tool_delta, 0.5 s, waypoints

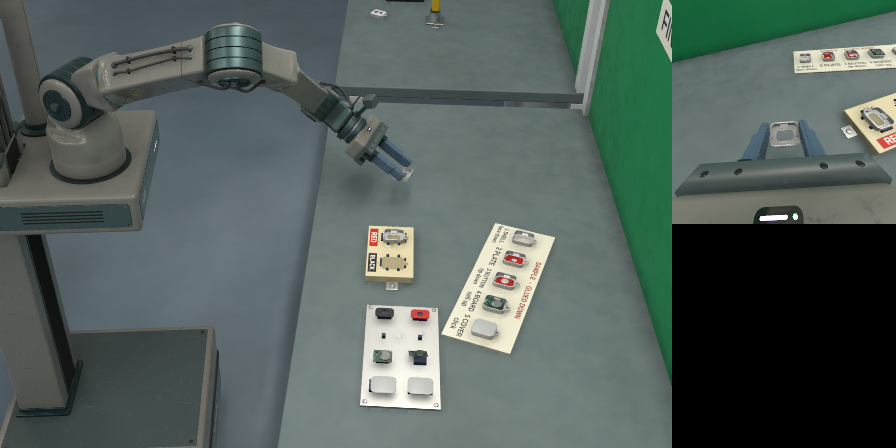R 137 1029 1585, 78 56 -28, -34 0 -94, 41. Camera 1101, 0 60 80, 100 0 0

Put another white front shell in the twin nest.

R513593518446501536496
